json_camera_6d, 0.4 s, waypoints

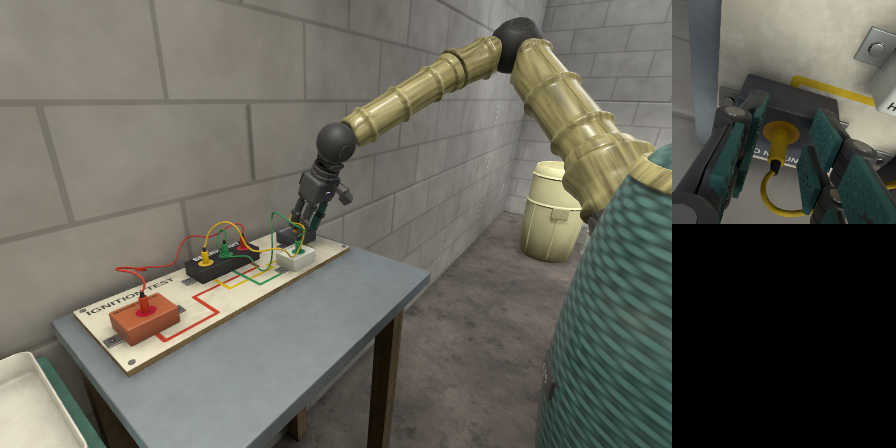R -80 -3 858, -35 75 57, -61 28 -74, 34. Camera 1221, 2 -93 -36
{"arm": {"position": [-0.080, -0.003, 0.858], "rotation": [0.712, 0.603, -0.360, -0.610, 0.277, -0.742], "gripper": 0.034}}

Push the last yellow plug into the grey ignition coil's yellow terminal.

{"arm": {"position": [-0.071, -0.020, 0.846], "rotation": [0.716, 0.594, -0.367, -0.613, 0.281, -0.739], "gripper": 0.034}}
